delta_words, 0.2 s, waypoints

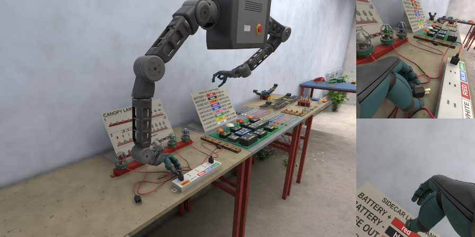R 278 261 1554, -45 82 35, -65 -58 50, 42, tips 15 18 124, 24 75 126, 6 75 125, -10 40 66. L -16 566 880, 63 77 -8, -12 -1 -99, 31, tips 15 -24 124, 23 -70 125, 6 -70 125, -10 -40 66. Base. Camera 588, -1 32 95, 100 2 0

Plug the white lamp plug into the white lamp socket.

R right 0 close 1t500500500r500500500 L down 2 tipaway 0 open 1t501500500i500500500m500500500r500500500
